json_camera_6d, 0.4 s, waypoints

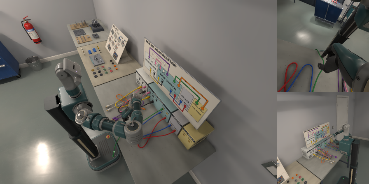R -76 245 1028, 17 82 54, -93 31 -19, 13, tips 15 27 124, 15 67 125, 6 43 74, -10 41 66, -21 39 59. Base. Camera 1979, 1 -65 -76
{"arm": {"position": [-0.076, 0.245, 1.028], "rotation": [0.322, 0.474, -0.820, -0.932, 0.311, -0.186], "gripper": 0.013, "thumb": [0.015, 0.027, 0.124], "index": [0.015, 0.067, 0.125], "middle": [0.006, 0.043, 0.074], "ring": [-0.010, 0.041, 0.066], "little": [-0.021, 0.039, 0.059]}, "base": [0.000, 0.000, 0.000]}

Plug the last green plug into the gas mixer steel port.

{"arm": {"position": [-0.132, 0.282, 1.018], "rotation": [-0.132, 0.556, -0.821, -0.991, -0.100, 0.092], "gripper": 0.013, "thumb": [0.016, 0.027, 0.124], "index": [0.015, 0.067, 0.125], "middle": [0.006, 0.043, 0.073], "ring": [-0.010, 0.041, 0.065], "little": [-0.021, 0.039, 0.058]}, "base": [0.000, 0.000, 0.001]}
